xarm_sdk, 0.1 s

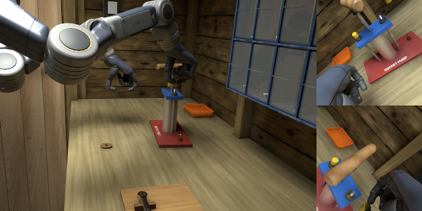R 636 35 198, -4 2 -100, 88 47 -3, 3, tips 18 33 107, 19 57 108, 6 45 63, -10 43 56, -22 42 51. L 472 182 135, -2 0 -100, -100 -9 2, 27, tips 16 -18 106, 16 -75 107, 6 -43 74, -10 -40 66, -22 -39 59. Base. Camera 429 -817 377, 17 95 -27, 99 -16 5
right.set_servo_cartesian([636.3, 35.1, 197.7, -178.4, -2.3, 117.9])
right.set_gripper_position(27)
right.move_thumb(17.5, 33.0, 107.0)
right.move_index(18.9, 57.5, 108.2)
right.move_middle(6.3, 44.7, 63.0)
right.move_ring(-10.1, 43.4, 55.8)
right.move_little(-22.0, 42.4, 51.2)
left.set_servo_cartesian([471.8, 181.8, 135.0, 178.7, 0.2, -85.0])
left.set_gripper_position(237)
left.move_thumb(16.3, -17.7, 106.4)
left.move_index(16.3, -75.5, 107.2)
left.move_middle(6.0, -43.4, 74.0)
left.move_ring(-9.7, -40.4, 65.9)
left.move_little(-21.6, -38.7, 59.5)
base.move(0.0, 0.0, 0.0)

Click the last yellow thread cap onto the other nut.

right.set_servo_cartesian([641.8, 61.3, 195.4, -178.7, -2.1, 118.0])
right.set_gripper_position(0)
right.move_thumb(17.9, 37.1, 104.4)
right.move_index(19.5, 52.9, 105.7)
right.move_middle(6.3, 44.8, 63.0)
right.move_ring(-10.2, 43.7, 55.6)
right.move_little(-21.4, 41.5, 51.9)
left.set_servo_cartesian([471.8, 182.3, 134.8, 178.6, 0.2, -85.0])
left.move_thumb(16.3, -18.0, 106.3)
left.move_index(16.4, -75.6, 107.1)
left.move_middle(5.8, -43.6, 73.9)
left.move_ring(-9.7, -40.4, 65.8)
left.move_little(-21.3, -38.8, 59.0)
base.move(-0.1, 0.0, 0.0)
